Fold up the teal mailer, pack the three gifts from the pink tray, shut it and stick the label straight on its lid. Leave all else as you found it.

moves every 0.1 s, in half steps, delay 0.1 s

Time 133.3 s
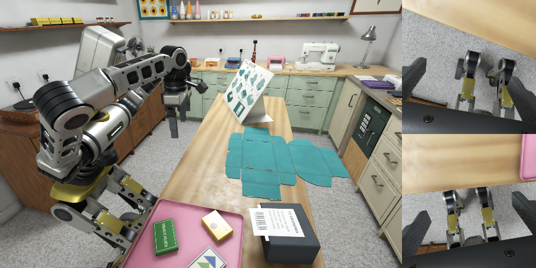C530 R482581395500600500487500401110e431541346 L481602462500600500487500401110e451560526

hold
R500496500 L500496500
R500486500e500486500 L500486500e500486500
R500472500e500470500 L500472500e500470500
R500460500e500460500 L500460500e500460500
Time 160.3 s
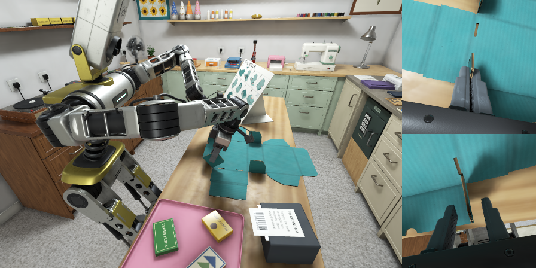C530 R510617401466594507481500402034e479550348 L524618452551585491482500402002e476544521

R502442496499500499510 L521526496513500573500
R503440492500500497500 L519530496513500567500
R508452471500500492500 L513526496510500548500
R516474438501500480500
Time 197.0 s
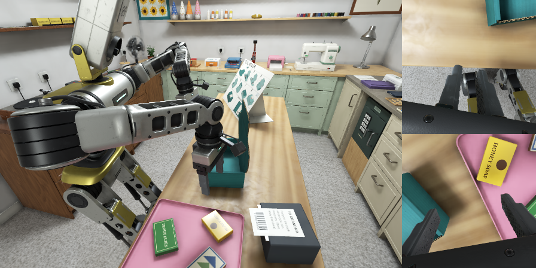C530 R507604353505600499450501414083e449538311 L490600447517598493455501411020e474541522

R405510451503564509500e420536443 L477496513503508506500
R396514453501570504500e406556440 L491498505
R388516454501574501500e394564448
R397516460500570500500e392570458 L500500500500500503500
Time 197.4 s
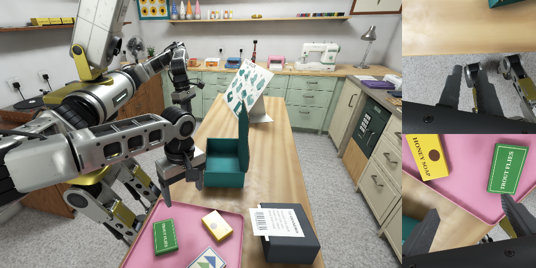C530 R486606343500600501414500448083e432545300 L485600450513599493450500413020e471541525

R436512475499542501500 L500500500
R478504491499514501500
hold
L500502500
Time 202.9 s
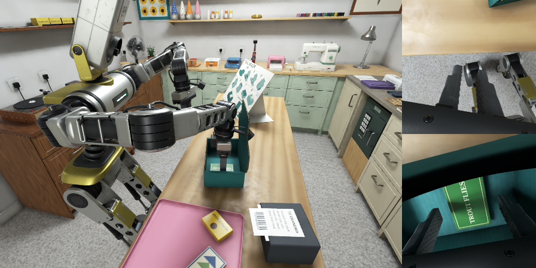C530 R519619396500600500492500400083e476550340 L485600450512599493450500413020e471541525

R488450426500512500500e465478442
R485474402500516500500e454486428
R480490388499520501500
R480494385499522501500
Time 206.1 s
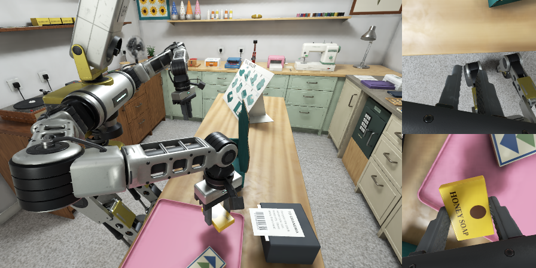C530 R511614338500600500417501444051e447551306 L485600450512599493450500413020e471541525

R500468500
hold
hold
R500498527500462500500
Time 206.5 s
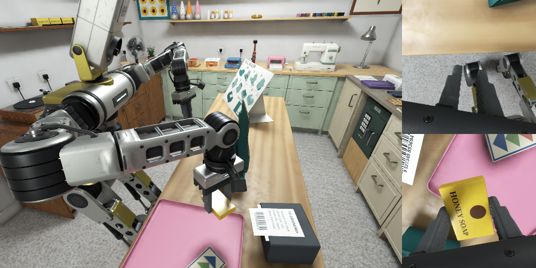C530 R511606338500600500417500444051e446547306 L485600450512599493450500413020e471541525

R502498552500422500500
R505498567500412500500
R509498574500422500500
R511500585500438500500e545490540
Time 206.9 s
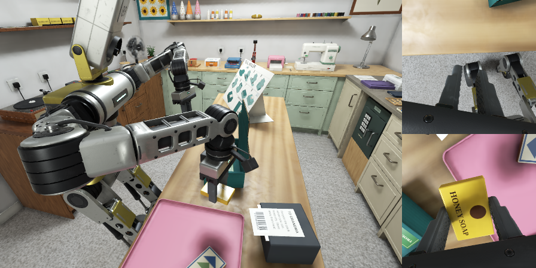C530 R512606349500600500456500410051e450547309 L485600450512599493450500413020e471541525

R512502598500454500500e549484550
R516502611501470499500
R520504618501482499500
R521506620500488500500
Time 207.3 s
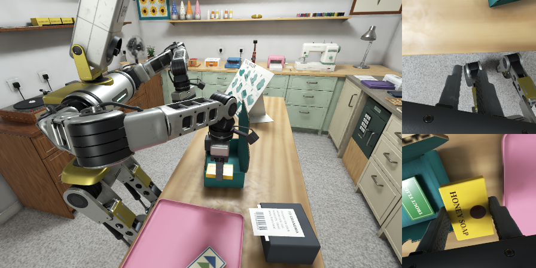C530 R515606371500600500485500401051e461544319 L485600450512599493450500413020e471541525

R519512614500490500500
R514528591501494499500
R509548563501496499500e529520549
R506566536e521524535
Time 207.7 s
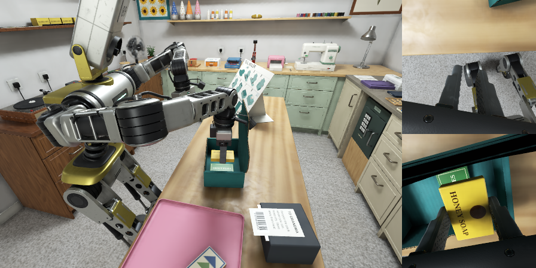C530 R519611393500600500492500400051e473546336 L485600450512599493450500413020e471541525

R504574519
R501560507
R500540500500500500517
R499520499
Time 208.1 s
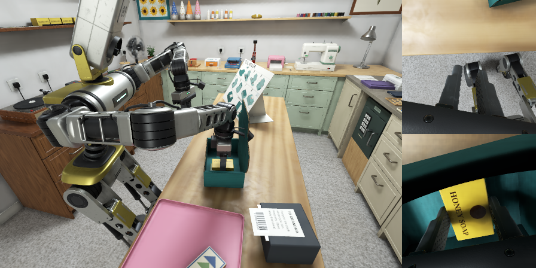C530 R520625397500600500492500400051e477552341 L485600450512599493450500413020e471541525

R500506500
hold
R500490500
R500448494
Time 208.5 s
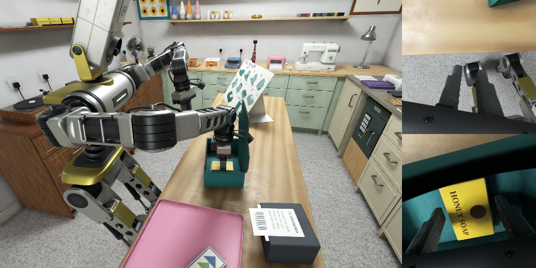C530 R519626397500600500492500400068e477553342 L485600450512599493450500413020e471541525

R498406483500504500515
R492408456500518500500
R488438426500532500500
R484468398500546500500
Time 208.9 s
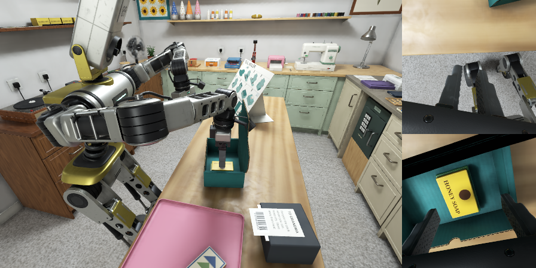C530 R518610390500600500483500401083e474546337 L485600450512599493450500413020e471541525

R481486380500556500500e442488417
R480494376501560501500e438494421
R479496380501564501500e437498430
R481498389499570501500e441504440
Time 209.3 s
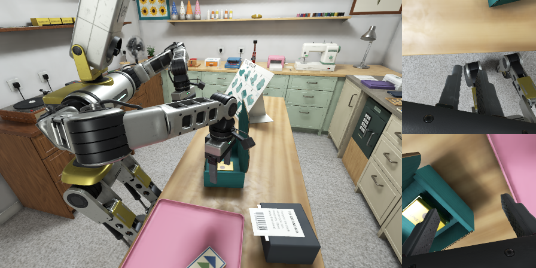C530 R514606365500600501445501417083e461543320 L485600450512599493450500413020e471542525

R484500398499576501500e446506451
R486502406499582501500
R489502415499588501500
R490502422500592500500
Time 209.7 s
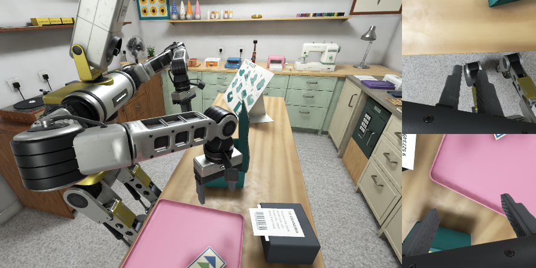C530 R510606343500600500407500462083e449544309 L485600450512599493450500413020e471541525

R490504425500594500500
R490504425499594501500
R490502425499594501500e468502483
R490502425499596499500
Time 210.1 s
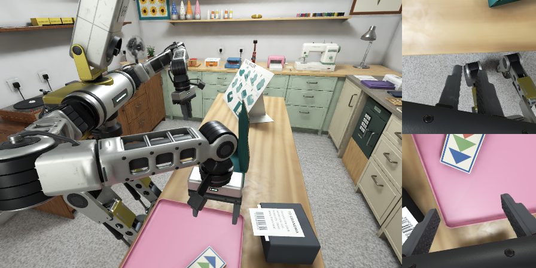C530 R508607327500600500405499531083e441547303 L485600450512599493450500413020e471541525

R490502430499588499500
R494504456500554500500
R499502484500520500500
hold
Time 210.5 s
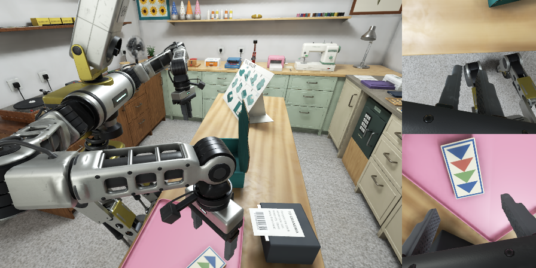C530 R506608315500600501433500574083e435548300 L485600450512599493450500413020e471541525

hold
hold
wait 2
R500498503
hold
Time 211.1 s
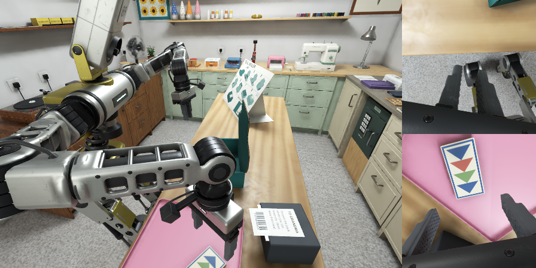C530 R506608315500600500433500574083e435548300 L485600450512599493450500413020e471541525

hold
hold
R484540482500500500497
R467580468
R469590469
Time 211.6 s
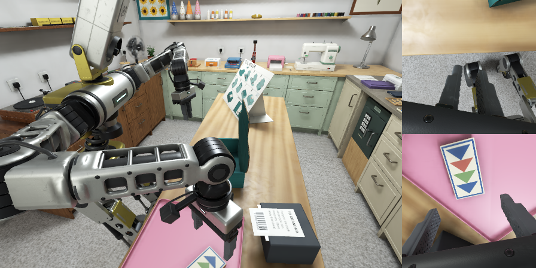C530 R505610314500600500433500574080e434550299 L485600450512599493450500413020e471541525

R481576482
R492556491
R497538497500500500473
R500518500
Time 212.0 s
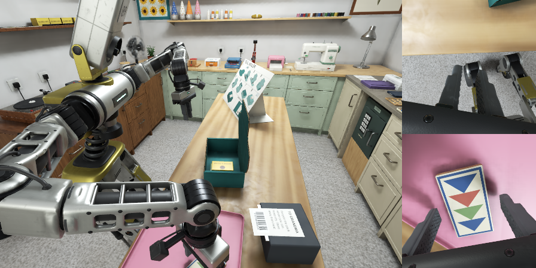C530 R500627309500600500433500574080e431556297 L485600450512599493450500413020e471541525

hold
R500506500
R500502500
R500486500
R500456500
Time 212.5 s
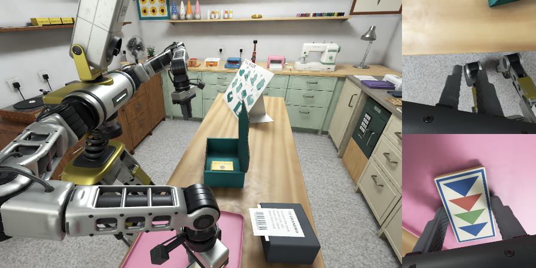C530 R500629309500600500433500574057e431556297 L485600450512599493450500413020e471541525

R500402500
R500370500
R499406501
R500466500
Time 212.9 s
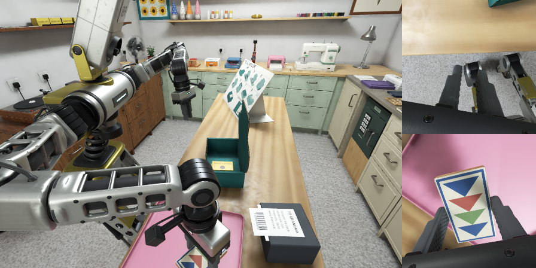C530 R500611309501600500433500574057e429553297 L485600450512599493450500413020e471541525

hold
hold
R507500531500460500500
R515498560500420500500
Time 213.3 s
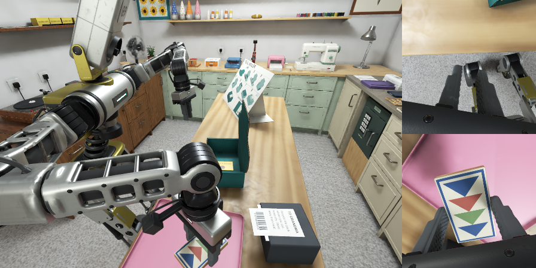C530 R500607309500600500433500574057e429552297 L485600450512599493450500413020e471541525

R519498573500406500500
R520498571500406500500e539484518
R520498571500406500500e538482520
R517498571500406500500e539486521
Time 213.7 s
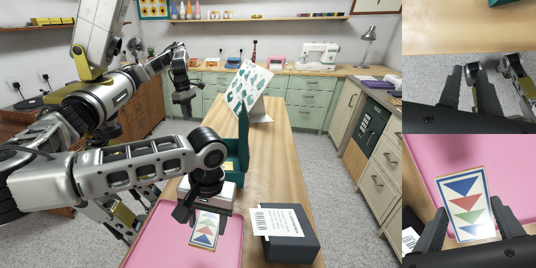C530 R504606323500600500402500519057e436550300 L485600450512599493450500413020e471541525

R517500571500406500500e540492523
R520500571500406500500e543492526
R519500573501410501500e543492528
R519498576503414500500e543490531
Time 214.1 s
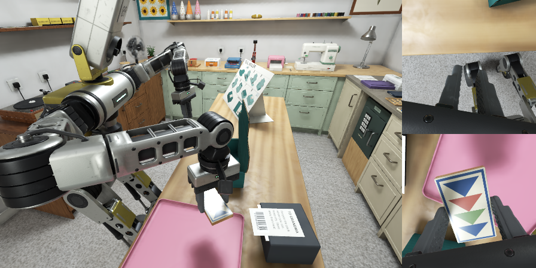C530 R508606339500600499413500450057e445547305 L485600450512599493450500413020e471541525

R520500586501422499500e548494537
R521500596500434500500e555492547
R519502605500446500500
R520502612500456500500
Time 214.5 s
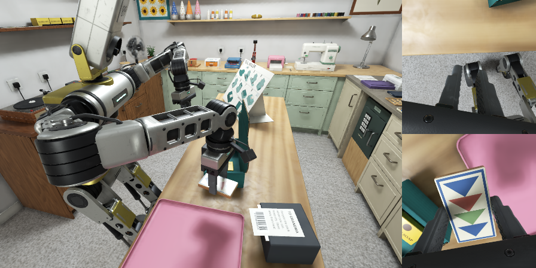C530 R513606357500600500455500411057e456545314 L485600450512599493450500413020e471541525

R521504620500464500500
R520506621501470499500
R516516608501476499500
R514530588501480499500e537510566
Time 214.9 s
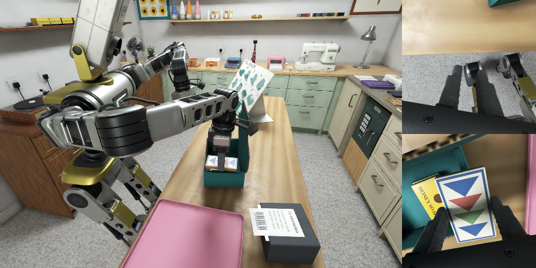C530 R517607383500600500483500401057e469545330 L485600450512599493450500413020e471541525

R511554558500488500500e527518549
R505568531500496500500
R500558511
R501538501501500499517
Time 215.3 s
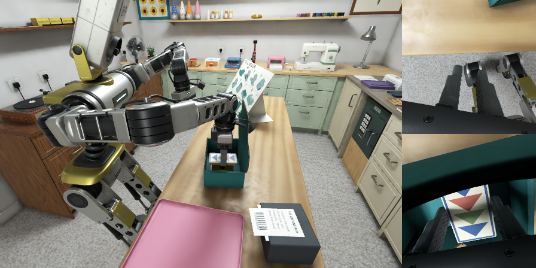C530 R520618397499600500493500400057e476550341 L485600450512599493450500413020e471541525

R500518500
hold
hold
R500492497
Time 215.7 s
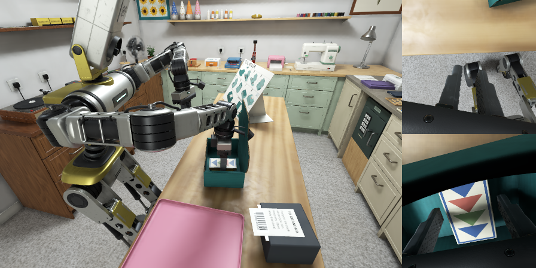C530 R520623397500600500493500400074e477552341 L485600450512599493450500413020e471541525

R499448490500504500500 L504498502500496500500
R496402479500510500462 L513496499498486504516
R489402456500530500500 L534492498491462514500e502498496
R481428433499550501500 L557486496486438524500e504500496
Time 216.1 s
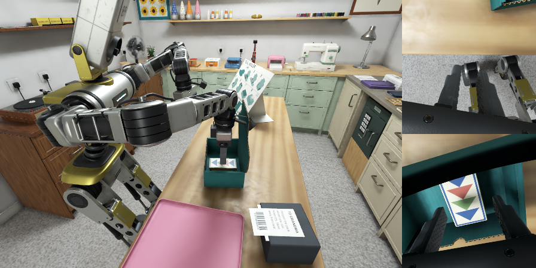C530 R519609394501600500487501401048e475547338 L487599450510599493458497409035e471541525

R480446420500562503500 L572482495483424529500e509504492
R482450419501566501504 L578482496483418532504
R494454429503568503500 L582480494483416532500
R508458441506570503500 L581478493482416531500
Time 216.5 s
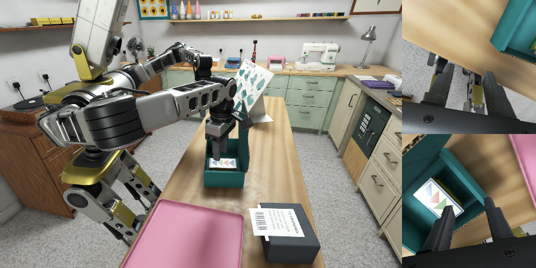C530 R515597377500600501443501418040e466540326 L503595449494598482516483403040e473542523

R526462457510570505500e485486490 L584478493482416531500
R538466470512568508500 L584478493482416531500e516500477
R552468482515568508500 L587478493485416531500
R560470488517570506500 L587478493483414529500
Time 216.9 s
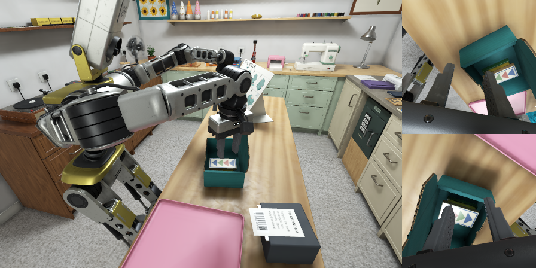C530 R521589368498600510410502457040e462538323 L521590447488592464574484435040e477544519

R563470491517570506500 L587480493482414531500
R557470491515564508500 L582480494483422529500
R536482494510540505500 L553486495489452518500
R513494496
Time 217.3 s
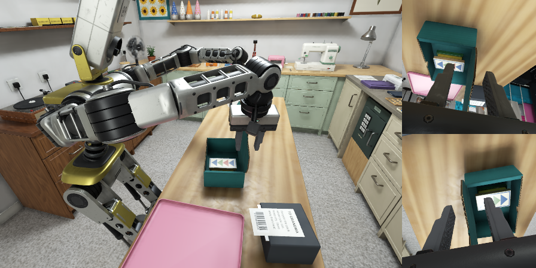C530 R534582366500598522400499505040e466538328 L539586445495585448599500489040e481545513

L501498501
R500500500 L500500503500500497500
hold
hold
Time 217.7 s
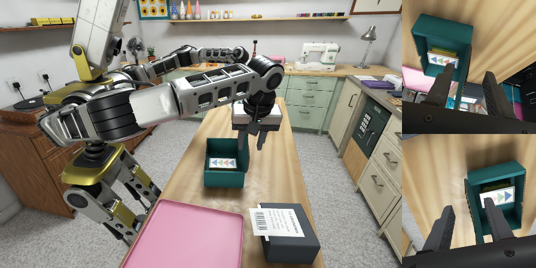C530 R534582366501597523400500507040e466538329 L540586445496585447600500493040e481545512

hold
hold
hold
L500498500
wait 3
R501516504 L499518490
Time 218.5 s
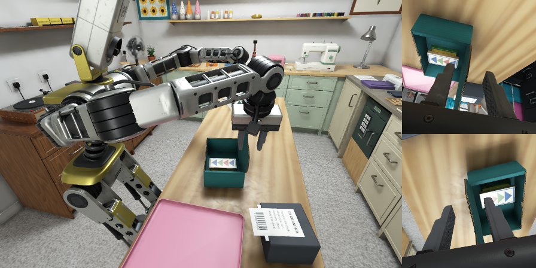C530 R534582366501597523400500507040e466538329 L540585445496585447600500492040e481545513

R501532507 L499534479
R503540509 L501542475
R503538509 L501540475e510510488
R500540508 L500540473e510506485
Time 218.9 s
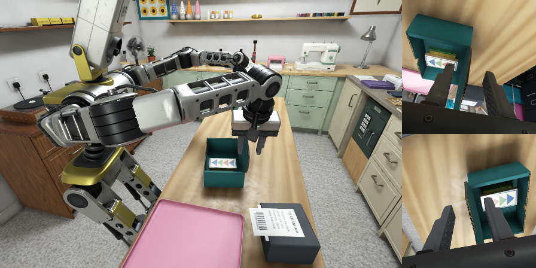C530 R535588367501597523400500507040e467541328 L540591442496585447600500492040e482547511

R501536507500502500460 L501538475500500500460e509510486
R501522504 L500524486
hold
hold
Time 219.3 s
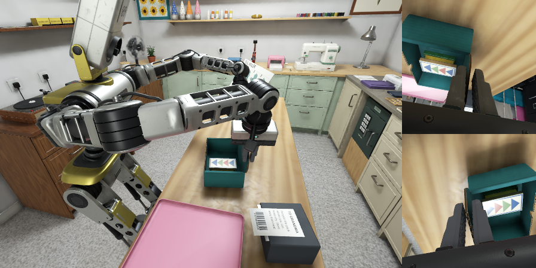C530 R535595369501597522400499508002e468543328 L540599437496585447600500492002e484549509

R499500501500504500500 L500500500500496500500
R493500501500522500500 L492500500500476500500
R487500504500544500500e478482479 L482500498500454500500
R481500506500562500500e474476478 L476500495500440500500
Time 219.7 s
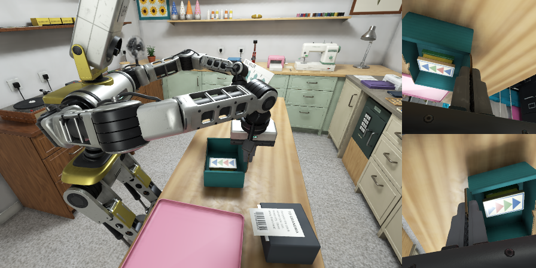C530 R534595369503597522401500515002e467543327 L539599437500585447600500500002e483548511

R480500511500570500500e474474481 L473500492500432500500e465438521
R481500512500572500500 L472500488500428500500
R484500515500568500500 L477500484501432501500
R487500515500566500500 L481500482501436501500
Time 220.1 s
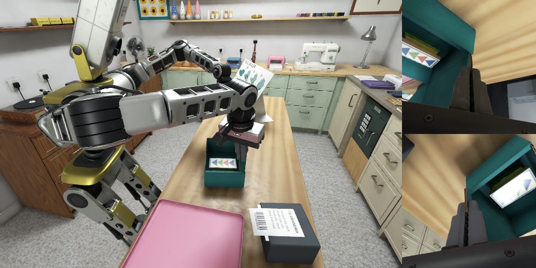C530 R530595371514597518420500560002e461537323 L534599436526584453588499547002e475536516

R488500517500564500500 L482500481501436501500
R489500518500564500500 L485500478501436501500
R491500519500564500500 L487500477501436501500
R494500522500566500500e505466531 L488500476501434501500e507472422
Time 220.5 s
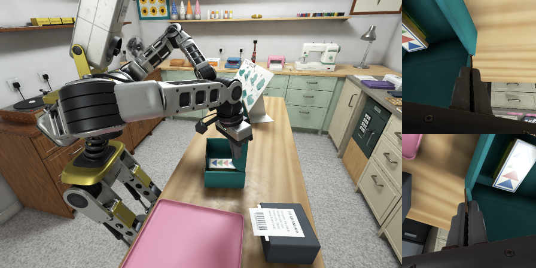C530 R527595374521597510458500591002e460532324 L530599432545584470556500583002e472519503

R494502522502570496500e504464537 L491502473500430497500e528510439
R492506521500564486500e498470527 L491506476498434489500e533524445
R483512514500542470500e486486497 L484516485495458472500e526522457
R474520505499520455500e475490477 L479524495496482457500e522524468
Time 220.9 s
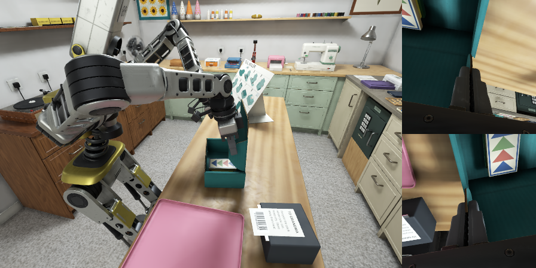C530 R526595378527596498506500600002e460526330 L527599427557582495509500600002e475518489

R469526502498506448500 L477530499496494449500e525530460
R470530500496502446500 L482532501496498446500
R473532500495502447500e510520493 L483534502496498446500e540566441
R477532502495500450520e531554490 L484534501496498449500e542584442
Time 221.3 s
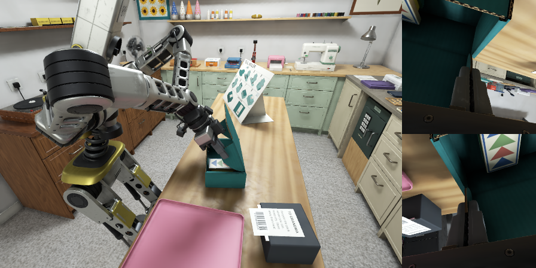C530 R519600379561579494514497599002e456524326 L523604427584555497502502600002e480524479

R489520502500500467500 L492524500497500467500
R497506503502500487500 L496512498499500487500
hold
R496498501
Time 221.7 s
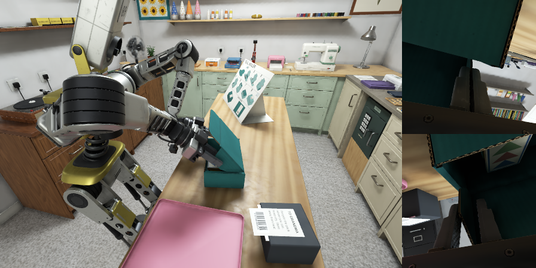C530 R516605380579561493513495599022e460532324 L521609426595532496502504600002e486535471

R467474503e486502483
R438446504503504503518e470490473
R444436475519528512500e449480460
R468438445540554523500e431484450
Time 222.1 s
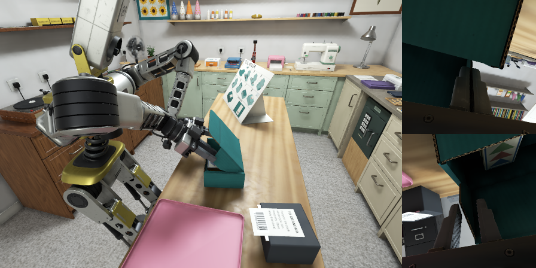C530 R509599380578562493514494599030e457531321 L520609426595532496502504600002e486535471

R486442442551568529500e437492453
R497442456554570529516e457494472
R515446489554570529500e490488501
R530450521554570529500e522480529
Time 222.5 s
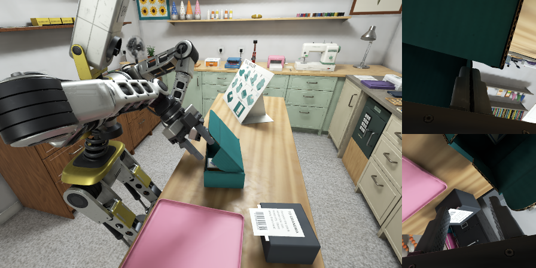C530 R505586370560579485558470576056e444529313 L520609426595532496502504600002e486535471

R546454553553570530500
R558456574553568530500
R559466590546560526500
R553478598538548520500
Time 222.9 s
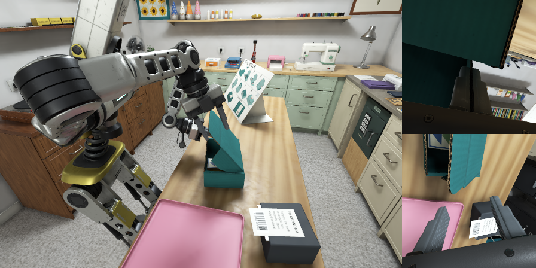C530 R514576379535594496592467522056e453525323 L520609426595532496502504600002e486535470

R540500605524530511500
R525522606510512502500
R492534573
R462536530501500499500e497494503
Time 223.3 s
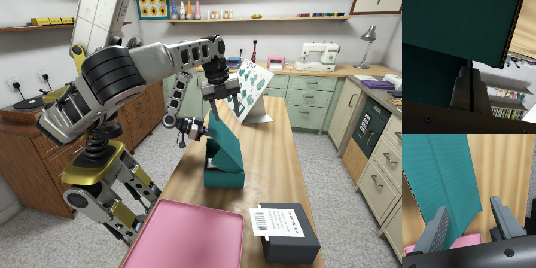C530 R523575402526596506596475492056e465525340 L520609426595532496502504600002e486535470

R456534503
R463534499
R473542500
R479550501
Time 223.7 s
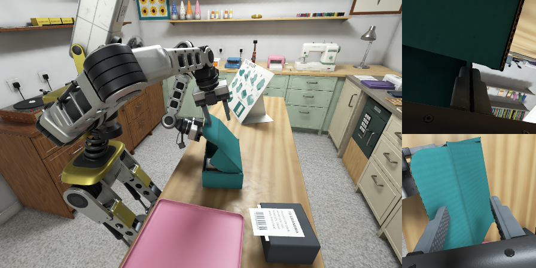C530 R515582406527596507596474492055e465524339 L520609426595531495504505600002e486536470

R487556498
R497556497
R500540497
R503522497 L506496503
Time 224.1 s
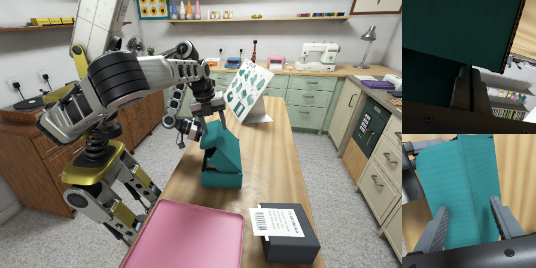C530 R513592406527596507596474492056e466527339 L520610426595532495504505600002e486536470

hold
hold
R500504497
hold
L501498501
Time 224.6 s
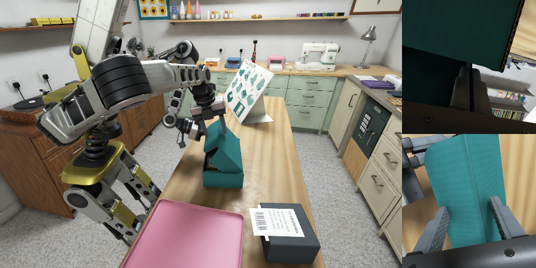C530 R513594406526596507596475492056e467528339 L520609426594533496503504600002e486535471

hold
L501498501
hold
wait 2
L500498500500500500520
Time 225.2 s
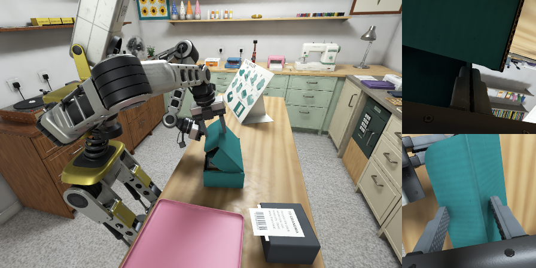C530 R513594406526596507596475492056e467528339 L521609427594533496503504600002e486535471

hold
L500500500
hold
L480496499
